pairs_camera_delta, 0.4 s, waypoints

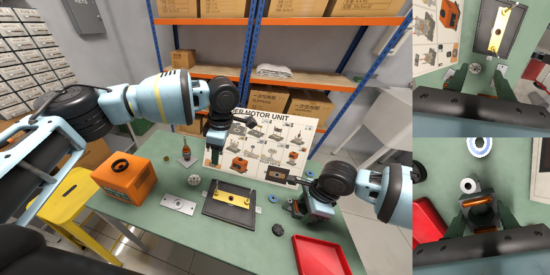R 352 267 502, 0 77 64, 30 -61 73, 58. L 37 57 461, 0 77 64, -30 61 -74, 52. Base. Head 12 40. Camera 1345, 0 -77 -64

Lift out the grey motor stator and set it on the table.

R: position x=+0 y=+3 z=+1 rotation rx=+0.0 ry=-0.1 rz=+0.1 grip=-10 | L: position x=+51 y=+71 z=-15 rotation rx=+0.1 ry=+0.0 rz=+0.0 grip=+4 | base forward=+0 left=+0 turn_left=+0.0
